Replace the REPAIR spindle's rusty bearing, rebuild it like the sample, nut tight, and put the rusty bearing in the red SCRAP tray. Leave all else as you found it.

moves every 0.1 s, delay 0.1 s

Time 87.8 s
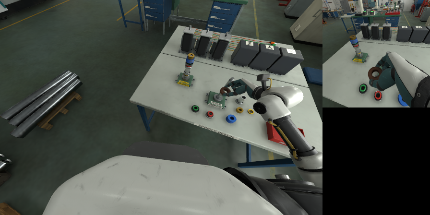C560 R585616341441577525538500592028t515517625i514576625m506545563r490543556l478542551e614593228

R471533466500482500500
R471533466500482500500
R471533466499482500500
R471532467499483500500
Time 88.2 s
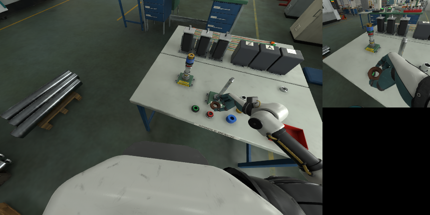C560 R574629327437577510515500599028t515517625i514576625m506545563r490543556l478542551e617585219

R472530468500483500500
R476525474500486500500
R484517482500490500500t502542485
R490509491500494500500
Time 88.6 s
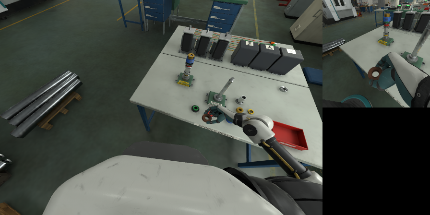C560 R564641314436577496494500600028t515517625i514576625m506545563r490543556l478542551e613591214

hold
R498500500
hold
hold
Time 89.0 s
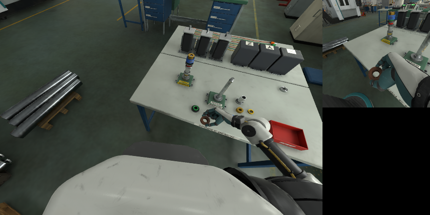C560 R563643312436577494490500600028t512518624i514576625m506545563r490543556l478542551e611594213

hold
hold
R499499502
R499500502
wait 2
Rt506542485
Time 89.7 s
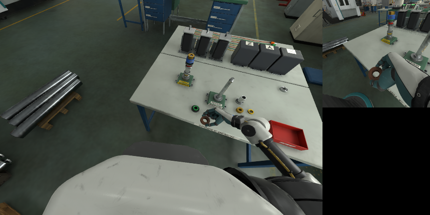C560 R563643313436577494490500600028t512518624i514576625m506545563r490543556l478542551e610594213

hold
hold
B501497499
B502491497
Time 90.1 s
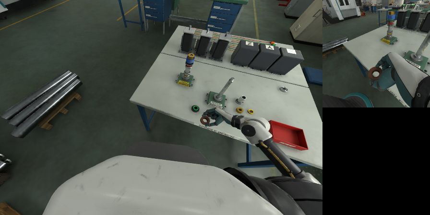C560 R563643313436577494490500600028t513518624i514576625m506545563r490543556l478542551e610594213

B504484495
B506478493
B508472491
B509465489
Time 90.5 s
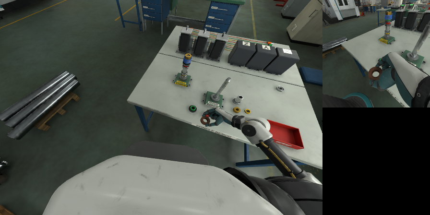C560 R564643313436577494490500600028t513518624i514576625m506545563r490543556l478542551e612594213

B510460487
B511455486
B512452485
B513448483
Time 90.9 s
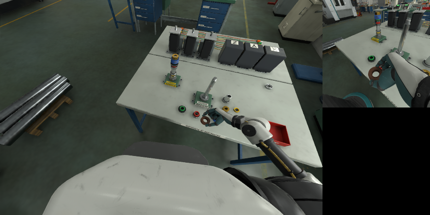C560 R563643313436577494490500600028t513518624i514576625m506545563r490543556l478542551e611594213

B514445482
B515442481
B515441481
B515440480
